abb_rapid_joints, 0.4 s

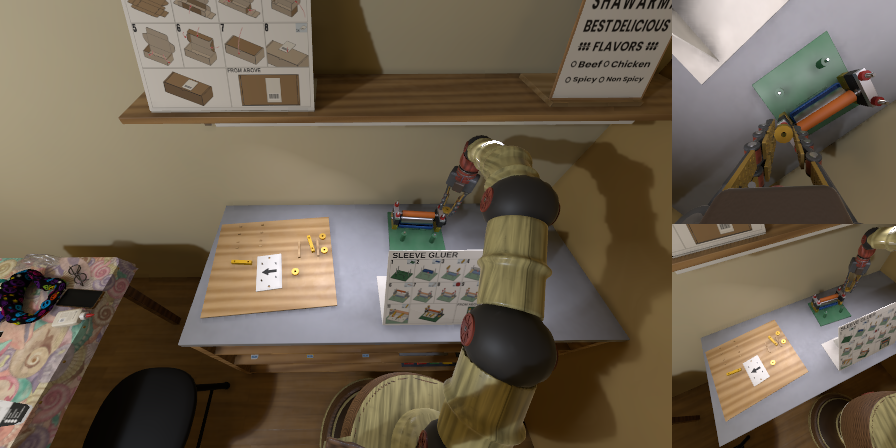R joints 6 45 16 54 0 64 -163, 801 -81 182, 1 0 -100, 39 92 0, 27. Torso joints 268. Base. Camera 55 207 932, 60 14 -79, 22 -98 0
MoveAbsJ [6.1,45.1,16.5,54.0,0.0,63.7,-162.8], vmax, fine, tool0;
g_MoveTo 27.3;
Set_torso [267.7];
Set_base [0.0,0.0,0.0];

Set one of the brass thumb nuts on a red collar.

MoveAbsJ [6.3,48.5,15.8,51.3,0.0,63.7,-163.1], vmax, fine, tool0;
g_MoveTo 0.4;
Set_base [0.2,0.1,0.0];
